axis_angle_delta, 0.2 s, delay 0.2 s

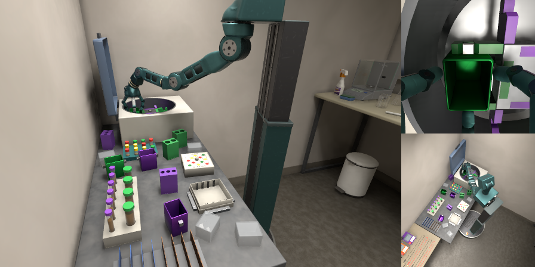R 621 -322 160, 1 -2 -100, -98 21 -1, 75, tips 0 -47 152, 40 23 152, -39 23 152. Base. Camera 222 957 610, -1 -91 -42, -100 0 3

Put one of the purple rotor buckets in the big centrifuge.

position: 0.0 0.0 1.4; gripper: 7.6; thumb: 0.0 0.0 0.0; index: 0.1 0.0 0.0; middle: -0.1 0.0 0.0
